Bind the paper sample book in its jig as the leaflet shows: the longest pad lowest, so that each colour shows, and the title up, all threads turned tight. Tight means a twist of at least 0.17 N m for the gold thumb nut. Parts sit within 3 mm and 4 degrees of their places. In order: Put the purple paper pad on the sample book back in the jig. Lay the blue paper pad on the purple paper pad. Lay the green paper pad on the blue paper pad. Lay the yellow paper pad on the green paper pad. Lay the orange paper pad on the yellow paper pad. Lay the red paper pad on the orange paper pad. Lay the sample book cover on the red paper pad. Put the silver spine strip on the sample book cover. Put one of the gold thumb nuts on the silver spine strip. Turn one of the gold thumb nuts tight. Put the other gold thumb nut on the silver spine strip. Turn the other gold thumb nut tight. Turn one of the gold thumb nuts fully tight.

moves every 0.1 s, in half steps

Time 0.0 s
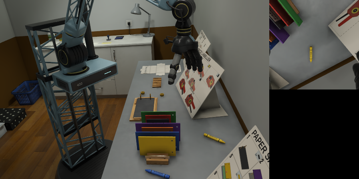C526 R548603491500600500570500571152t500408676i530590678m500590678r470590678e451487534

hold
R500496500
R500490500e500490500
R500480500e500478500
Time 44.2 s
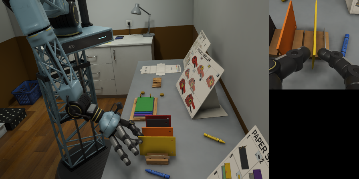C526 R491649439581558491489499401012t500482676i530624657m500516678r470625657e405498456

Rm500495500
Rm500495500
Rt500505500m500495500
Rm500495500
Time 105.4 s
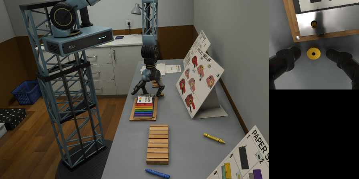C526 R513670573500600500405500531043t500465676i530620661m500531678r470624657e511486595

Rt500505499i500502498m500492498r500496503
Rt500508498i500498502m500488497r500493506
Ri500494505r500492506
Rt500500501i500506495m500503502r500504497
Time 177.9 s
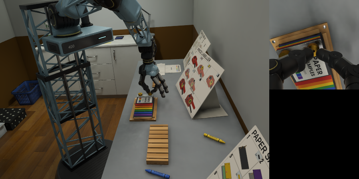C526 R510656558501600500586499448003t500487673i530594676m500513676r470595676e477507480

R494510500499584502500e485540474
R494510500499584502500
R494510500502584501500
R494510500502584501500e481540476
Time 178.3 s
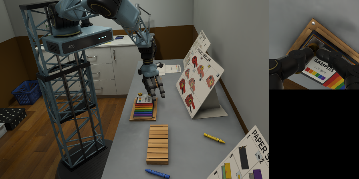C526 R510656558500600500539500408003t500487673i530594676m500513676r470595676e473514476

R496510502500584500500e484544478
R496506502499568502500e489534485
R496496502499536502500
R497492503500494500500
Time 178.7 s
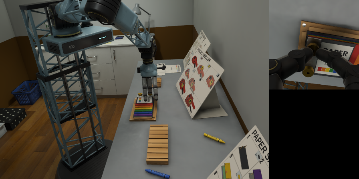C526 R510655558500600499501499400003t500486674i530594676m500512676r470595676e470519473

R497492503502452501500
R499494502502426501500t500502499m500493497e513470516
R500496503502416501500t500501500m500494498
R499498502500416500500t500495502i500516492m500506503r500516492
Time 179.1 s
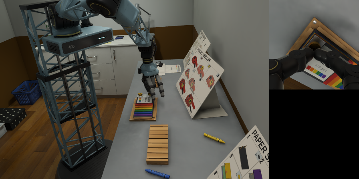C526 R510654558500600500553500416000t500487674i530595676m500509675r470595676e473513476

R500500500500416500500i500530481r500530481e516472519
R498500499500418500500
R500500497502418501500i500515488m500503501r500513490e513474519
R500500500502416501500t500499501r500505496
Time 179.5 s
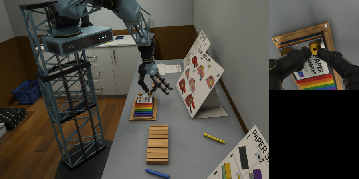C526 R510654558500600500593500464009t500483675i530623659m500515678r470623659e476507480

R500500500500416500500i500502498e514476520
R500498500500418500500i500504497
R500500500502418501500r500501499e513476522
R500500500502418501500i500502498r500502498
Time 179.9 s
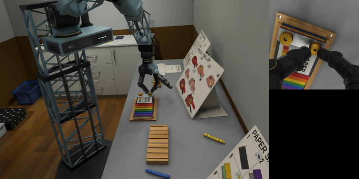C526 R510655558500600500597500526010t500482676i530625657m500515678r470623659e479501485

R500500500500418500500e514478523
R500498500500418500500
R500498500500416500500e513478525
R500500500500416500500
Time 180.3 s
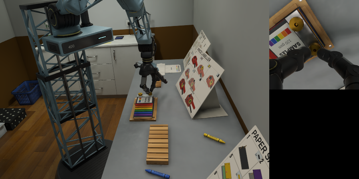C526 R510654559500600500562500578010t500482676i530625657m500515678r470623659e482496490

R500500500500418500500e513480525
R500500500500418500500
R500500500500418500500e513482525
R500498500499418502500
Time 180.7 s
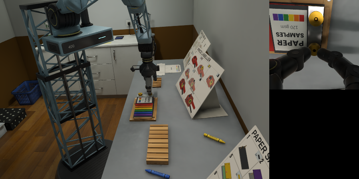C526 R510654559500600500504500600010t500482676i530625657m500515678r470623659e485491495

R500500500500418503500e512482526
R502500501502418501500
R500498500500418500500
R500498500500416500500
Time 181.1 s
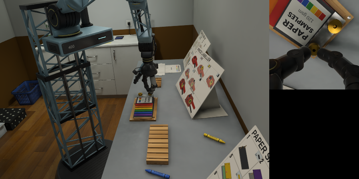C526 R509654559500600500444500583010t500482676i530625657m500515678r470623659e487487501

R499500502500416500500e512484523
R500500500500418500500
R500500500500418500500
R502500501500418500500e510484528
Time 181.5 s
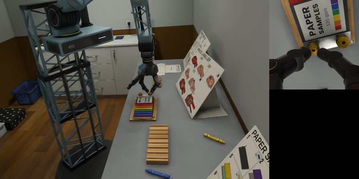C526 R510655559500600500406500534010t500482676i530625657m500515678r470623659e490483508

R499498502502418501500
R498498499502418501500
R500500500500416500500e511486530
R502500501500416500500
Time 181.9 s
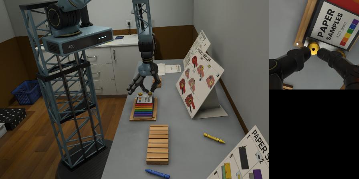C526 R509655559500600500404500471010t500482676i530625657m500515678r470623659e492480514

R500498500500418500500
R500498500500416500500e511484533
R499500502500414500500
R500500500500420500500
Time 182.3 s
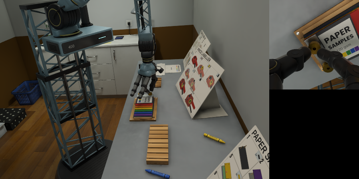C526 R509655559500600500440500420010t500482676i530625657m500515678r470623659e495476522

R500500500500442500500e508490528
R500498500500462500500
R498500499500470500500
R500500500500472500500e505496515
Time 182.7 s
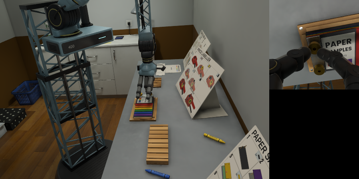C526 R509654559500600500468500405010t500482676i530625657m500515678r470623659e496475527

R500500500499472502500
R500500500499472502500e514486551
R500500503500472500500e519480585
R502498501500480500500e515482574
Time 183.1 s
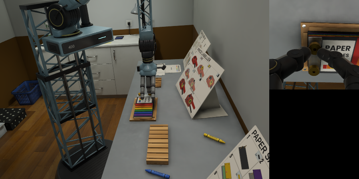C526 R510655560500600500488500401010t500482676i530625657m500515678r470623659e499472537

hold
hold
hold
R498510499e505510497
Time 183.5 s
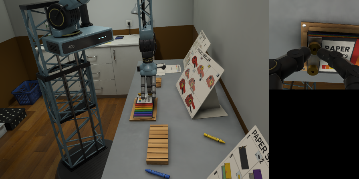C526 R510655559500600500490500401010t500482676i530625657m500515678r470623659e500471541

R498518496500504500500e509520489
R498516496500532500500e504518477
R499512502500562500500
R499512502500578500500m500504503
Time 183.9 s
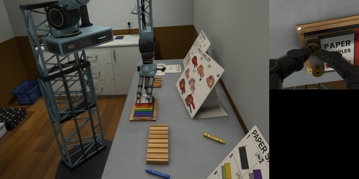C526 R509656559500600499460499408007t500482676i530625657m500513675r470623659e500473538

R500512500503586500500m500504504
R500512500503590500500m500505505
R500512500500590500500m500506505
R500512500500588500500m500507505e487534433
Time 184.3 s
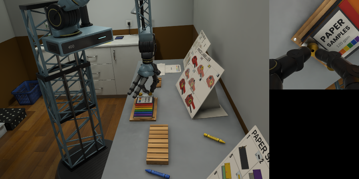C526 R509656559499600499412499452006t500482676i530625657m500512676r470623659e497476526

R500514500501588498500m500508505e485536432
R501514498501588498500m500509505e487536439
R501514498501588498500m500510506e489536445
R503514497498588499500m500511506e489536448
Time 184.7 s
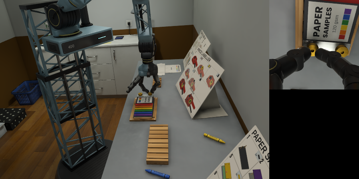C526 R509655559499600500401499516006t500482676i530625657m500512676r470623659e493481514

R503514497498588499500m500512506
R503514497500588497500m500513506
R501516496500588497500m500513506
R498508499500588500500m500502500
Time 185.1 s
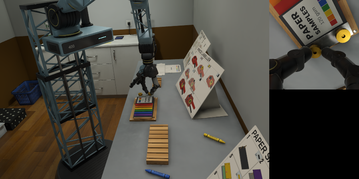C526 R510656558500600500432500573017t500484675i530625657m500524682r470623659e490486505

R497506500500584500500t500498501m500496498e487530460
R497506500500554500500t500497501m500493496
Rm500492496
Rt500496502m500491496
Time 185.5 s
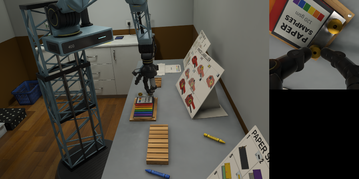C526 R510656558500600500458500591014t500484675i530625657m500521680r470623659e488489500

R500500500500500500500m500491497
Rm500491497
Rt500497502m500491497
Rm500491497
hold
Rm500492498
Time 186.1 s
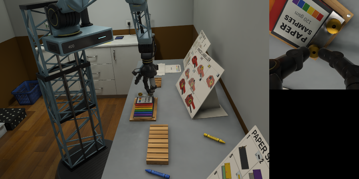C526 R509656559500600500458500591013t500481677i530625657m500517678r470623659e488489501

R501498498t500500501
R501490498t500501500m500492498
R501490498500474500500
R501494498500440500500t500502499
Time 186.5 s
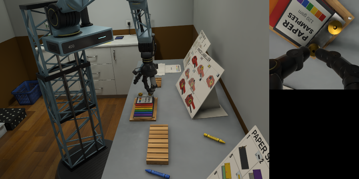C526 R510655558500600500446500584007t500481677i530625657m500510677r470623659e488487502

R500498500500420500500m500501500e510482528
R500498500500414500500t500501499m500505501
R500500500500414500500e512482532
R500500500499416502500m500504501e512484532
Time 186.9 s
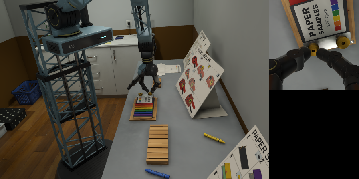C526 R510655558501600500406501535009t500482676i530625657m500514677r470623659e490482508

R502498501499416502500m500502501
R500498503502416501500
R499500502502416501500
R500500500500416500500e512486532
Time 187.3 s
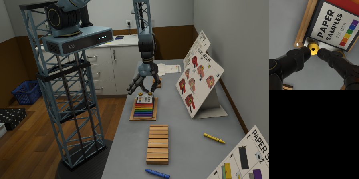C526 R510654559500600500404500471010t500482676i530625657m500516678r470623659e493479516

R500500500500416500500
R500500500499414502500e513486537
R502500501499412502500
R500498500500416500500
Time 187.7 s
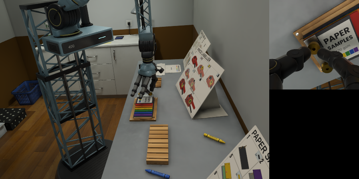C526 R510655559500600499442500419010t500482676i530625657m500516678r470623659e496476524

R500498500500436500500
R497500500500456500500
R500500500500466500500
R500500500500468500500e506494524
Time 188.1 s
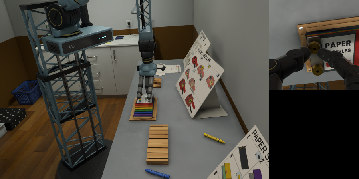C526 R510654559501600500473500404010t500482676i530625657m500516678r470623659e497473531

R500498500499468502500
R500498500499470502500e512488553
R500500500500484500500
hold
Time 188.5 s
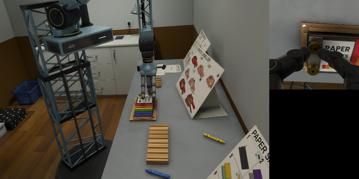C526 R510654559500600500490500401010t500482676i530625657m500516678r470623659e499471538

hold
hold
R500510500e509508508
R501520498500504500500e515518507
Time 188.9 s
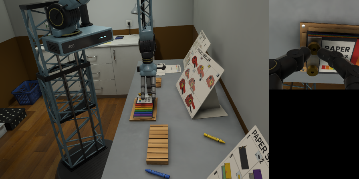C526 R510656559500600499489499401010t500482676i530625657m500516678r470623659e500472538

R501516498500532500500e506518487
R502510501500560500500e495518456
R500510500500576500500e490524436
R501510498501586498500
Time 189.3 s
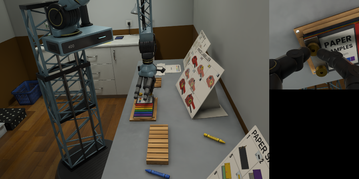C526 R510656559500600499446499416010t500482676i530625657m500515677r470623659e499475532

R501510498501592498500t500501500m500501502
R501510498501592498500
R501510498500592500500
R500510497500590500500m500502502e486532443
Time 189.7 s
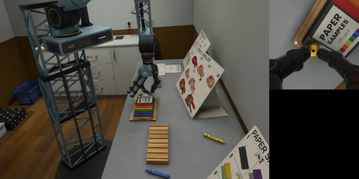C526 R510656559500600499405499469010t500482676i530625657m500515677r470623659e496479520

R501510496501588498500m500502503e484534442
R501510496501586498500e485532444
R501510496498586499500e487532451
R501512498498588499500m500503503
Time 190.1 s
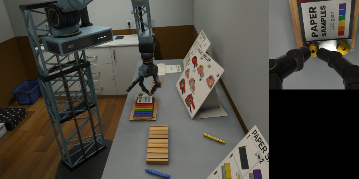C526 R510656558500600499405500533009t500482676i530625657m500514678r470623659e492483510

R501512498501588498500t500501500
R501512496501586498500m500504502
R501512496498586499500t500501500e488536458
R501512496498586499500t500501500e487538457
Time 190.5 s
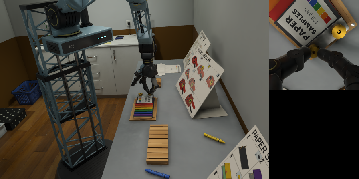C526 R510656558500600500445500583010t500483676i530625657m500515677r470623659e489488502

R500512497498586499500m500503503e487536460
R500512497498586499500e487536463
R501512496498588499500e486536464
R501512496498588499500e488536465
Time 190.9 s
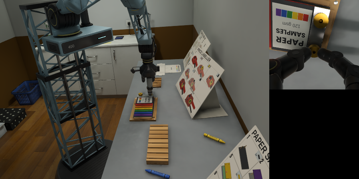C526 R510656559500600500506500600010t500483676i530625657m500516678r470623659e485494494

R501512496498586499500e486538464
R501512496498586499500
R500512494498586499500t500499501
R500514494497586500500
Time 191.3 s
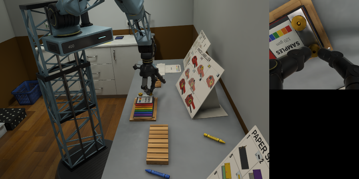C526 R510656559501600500565499576010t500483676i530625657m500516678r470623659e481499488

R500512494499588502500e486540470
R498512493499588502500e485544471
R498514493497586500500e487542473
R497514495497586500500m500501502e485542471
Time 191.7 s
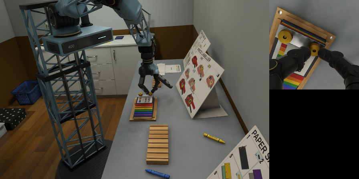C526 R510656558501600500598499521011t500482677i530625657m500517678r470623659e478506482

R497514495499588502500t500500499e485542474
R497514495499588502500e485542474
R497514495499586502500m500501502e486542477
R495512496499586502500e484542476
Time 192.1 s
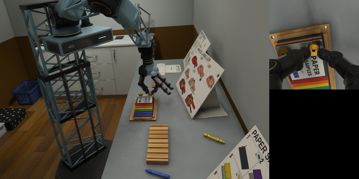C526 R510656558501600500591499458011t500482676i530625657m500516678r470623659e474513476

R497512497499586502500e484544476
R497512497499586502500
R498508499500580500500t500501500
R500498500500550500500m500497499
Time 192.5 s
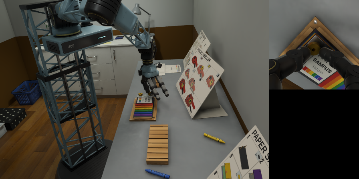C526 R509656557500600500551500414014t500482675i530625657m500519681r470623659e470520472

R501490498500512500500
R503492500500468500500m500496498e503484505
R502496501500432500500e511474512
R499498502500416500500m500499499
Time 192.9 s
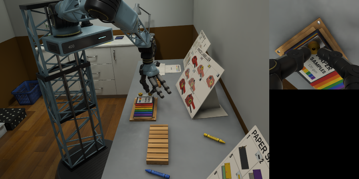C526 R510655558500600500575500434010t500483676i530625657m500515679r470623659e471517473

R500498500500414500500e517466520
R498500499500416500500
R500500500502416501500e514470517
R500500500500416503500
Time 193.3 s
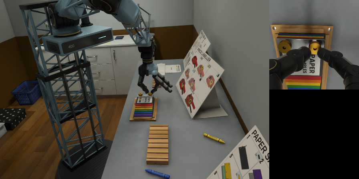C526 R510655558500600500600500493010t500483676i530625657m500516679r470623659e474510478

R500498500500416500500e514472520
R500498500500414500500
R498500499500414500500e514474523
R500500500500416500500m500498499
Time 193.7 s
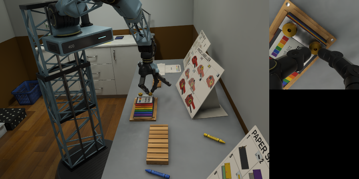C526 R510655558501600500584500555011t500483676i530625657m500517679r470623659e478504483

R499500502500416503500e516476524
R500498500500416503500
R498500499500416500500
R500500500500416500500e513476522
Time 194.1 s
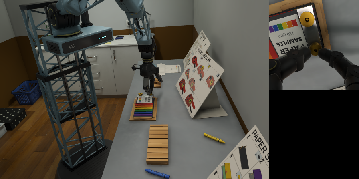C526 R510655558501600500534500594011t500483676i530625657m500517679r470623659e481498488

R499500502499414502500m500497498
R501500498500414500500m500497499e515478526
R500498500500416500500m500497499
R498498499499416502500e513478527
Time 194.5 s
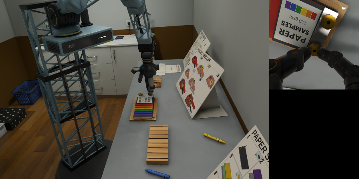C526 R510655558501600500470501595009t500483676i530625657m500515678r470623659e484493494

R500500500499416502500m500499500
R502500501502416501500m500501500
R500500500502416501500e512480526
R500498500500416500500
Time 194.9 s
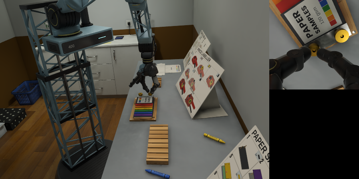C526 R510655558500600500419500558009t500483676i530625657m500515678r470623659e487488500

R500500500500414500500e512482529
R500500503500414500500
R500500500499416502500e514482530
R500498500499416502500
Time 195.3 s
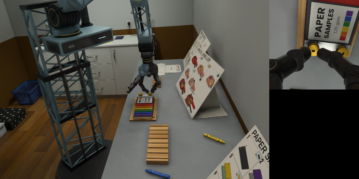C526 R510655558500600499400500497009t500483676i530625657m500515678r470623659e490484507

R500500500502416501500
R500500500502416501500e512482532
R500498500500416500500
R500498500500414500500e511484536
